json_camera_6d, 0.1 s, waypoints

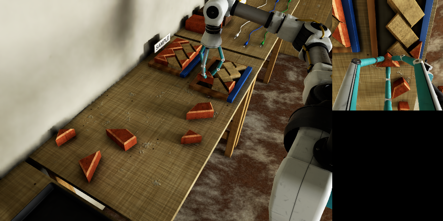R 184 -166 1184, 0 73 68, 49 60 -63, 27, tips 0 -18 200, 18 10 200, -18 12 200. Base. Camera 774, 0 -73 -69
{"arm": {"position": [0.184, -0.166, 1.184], "rotation": [0.872, -0.334, 0.358, 0.489, 0.598, -0.635], "gripper": 0.027, "thumb": [0.000, -0.018, 0.200], "index": [0.018, 0.010, 0.200], "middle": [-0.018, 0.012, 0.200]}, "base": [0.000, 0.000, 0.000]}

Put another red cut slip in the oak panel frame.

{"arm": {"position": [0.181, -0.166, 1.186], "rotation": [0.880, -0.314, 0.355, 0.474, 0.600, -0.644], "gripper": 0.013, "thumb": [0.000, -0.004, 0.195], "index": [0.005, 0.002, 0.195], "middle": [-0.002, 0.000, 0.194]}, "base": [0.000, 0.000, 0.000]}
